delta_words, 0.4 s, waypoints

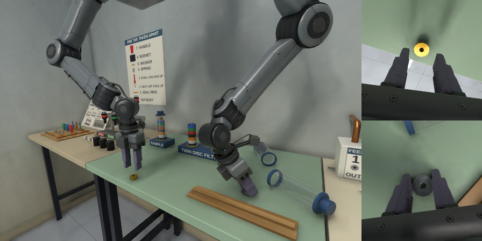R 194 312 485, 52 85 11, 22 0 -98, 33. L -187 273 593, 0 100 0, 89 0 -46, 40. Base. Camera 1130, -1 19 98, 100 4 0

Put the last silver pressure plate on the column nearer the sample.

R left 4 up 38 away 11 ccw 1 close 10 L down 22 tipaway 0 B500500500
